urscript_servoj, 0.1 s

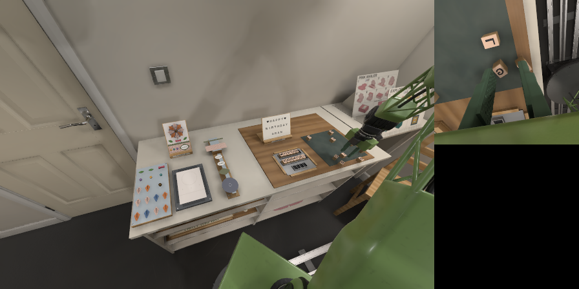R joints 8 38 107 0 35 -146, 817 -102 70, 0 0 -100, -67 -74 0, 33. Torso joints 565. Base. Camera 8 237 687, 59 36 -73, 52 -85 0
servoj([0.1346, 0.6636, 1.8641, 0.0063, 0.6179, -2.5509])
rq_move(174)
set_torso([0.565])
set_base([0.000, 0.000, 0.0000])

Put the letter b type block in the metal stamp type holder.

servoj([0.1887, 0.7038, 1.7885, 0.0003, 0.6489, -2.6000])
set_base([0.000, 0.000, -0.0002])
